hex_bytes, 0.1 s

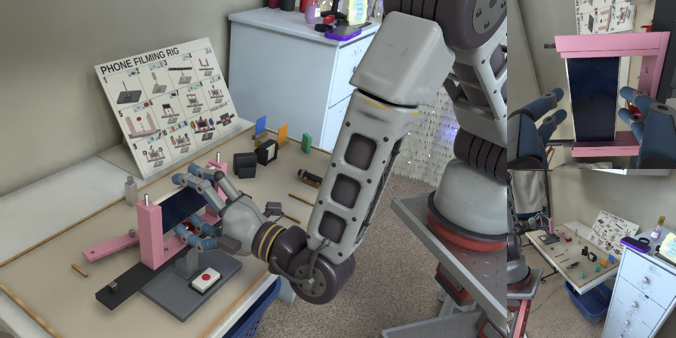R -79 421 571, -82 0 57, 0 100 -1, 82, tips 19 -48 147, 18 50 146, -18 50 146, -18 -48 147. Base. Camera 1429, 4 52 85, 100 -7 0

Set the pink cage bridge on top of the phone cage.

8027FF7E98008008005B4800800800800800800800800800800800800800800800
